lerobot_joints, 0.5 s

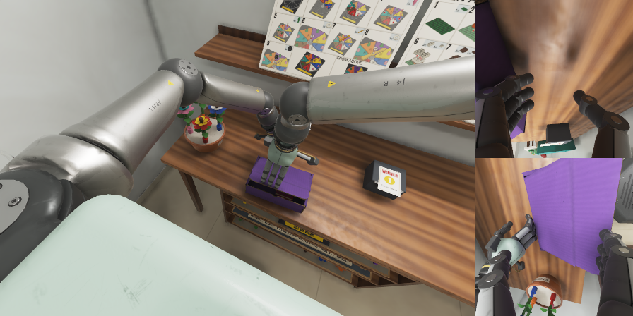R joints 110 -2 -118 99 -59 0 10, 508 72 970, 26 4 -97, -97 0 -26, 126, tips 0 -75 145, 23 74 147, 0 74 146, -23 74 146. L joints 84 18 -124 61 -31 20 -33, 674 78 816, 13 -40 -91, 99 5 13, 60, tips 0 39 145, 23 -38 146, 0 -38 146, -23 -38 146. Torso joints 784. Base. Camera 122 36 1500, 52 25 -81, 44 -90 0
{"right_j1.pos": 109.9, "right_j2.pos": -2.4, "right_j3.pos": -117.6, "right_j4.pos": 99.1, "right_j5.pos": -59.2, "right_j6.pos": 0.0, "right_j7.pos": 10.2, "right_grip.pos": 100, "right_thumb_x.pos": 0.0, "right_thumb_y.pos": -75.4, "right_thumb_z.pos": 144.7, "right_index_x.pos": 23.0, "right_index_y.pos": 74.1, "right_index_z.pos": 146.8, "right_middle_x.pos": 0.0, "right_middle_y.pos": 73.9, "right_middle_z.pos": 146.3, "right_ring_x.pos": -23.0, "right_ring_y.pos": 73.9, "right_ring_z.pos": 146.3, "left_j1.pos": 84.5, "left_j2.pos": 17.5, "left_j3.pos": -124.3, "left_j4.pos": 60.9, "left_j5.pos": -30.8, "left_j6.pos": 20.0, "left_j7.pos": -33.4, "left_grip.pos": 47, "left_thumb_x.pos": 0.0, "left_thumb_y.pos": 39.3, "left_thumb_z.pos": 144.7, "left_index_x.pos": 23.0, "left_index_y.pos": -38.1, "left_index_z.pos": 146.3, "left_middle_x.pos": 0.0, "left_middle_y.pos": -38.1, "left_middle_z.pos": 146.4, "left_ring_x.pos": -23.0, "left_ring_y.pos": -38.0, "left_ring_z.pos": 146.3, "t1.pos": 783.8, "forward.pos": 0.0, "left.pos": 0.0, "turn_left.pos": 0.0}

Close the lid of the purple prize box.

{"right_j1.pos": 101.3, "right_j2.pos": -5.9, "right_j3.pos": -124.6, "right_j4.pos": 97.9, "right_j5.pos": -53.7, "right_j6.pos": -10.0, "right_j7.pos": 11.8, "right_grip.pos": 100, "right_thumb_x.pos": 0.0, "right_thumb_y.pos": -74.8, "right_thumb_z.pos": 144.8, "right_index_x.pos": 23.0, "right_index_y.pos": 73.6, "right_index_z.pos": 146.9, "right_middle_x.pos": 0.0, "right_middle_y.pos": 73.8, "right_middle_z.pos": 146.4, "right_ring_x.pos": -23.0, "right_ring_y.pos": 73.8, "right_ring_z.pos": 146.4, "left_j1.pos": 84.5, "left_j2.pos": 17.5, "left_j3.pos": -124.3, "left_j4.pos": 60.8, "left_j5.pos": -30.8, "left_j6.pos": 20.1, "left_j7.pos": -33.4, "left_grip.pos": 47, "left_thumb_x.pos": 0.0, "left_thumb_y.pos": 40.2, "left_thumb_z.pos": 144.7, "left_index_x.pos": 23.0, "left_index_y.pos": -39.1, "left_index_z.pos": 146.3, "left_middle_x.pos": 0.0, "left_middle_y.pos": -38.5, "left_middle_z.pos": 146.3, "left_ring_x.pos": -23.0, "left_ring_y.pos": -38.5, "left_ring_z.pos": 146.3, "t1.pos": 783.6, "forward.pos": 0.0, "left.pos": 0.0, "turn_left.pos": 0.0}
